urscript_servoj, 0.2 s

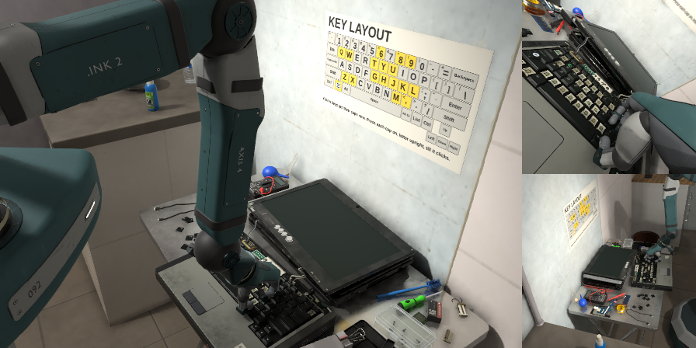R joints -43 73 116 -42 0, 351 292 26, -6 -5 -100, 73 68 -8, 15, tips 17 26 106, 17 68 107, 6 43 74. Torso joints 753. Base. Camera 387 -313 695, -4 86 -51, 100 5 0
servoj([-0.7498, 1.2794, 2.0266, -0.7351, 0.0070])
rq_move(216)
set_thumb([0.017, 0.026, 0.106])
set_index([0.017, 0.068, 0.107])
set_middle([0.006, 0.043, 0.074])
set_torso([0.753])
set_base([0.000, 0.000, 0.0000])

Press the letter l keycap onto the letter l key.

servoj([-0.7501, 1.2814, 2.0243, -0.7340, 0.0070])
rq_move(214)
set_middle([0.006, 0.043, 0.073])
set_base([0.000, 0.000, 0.0003])
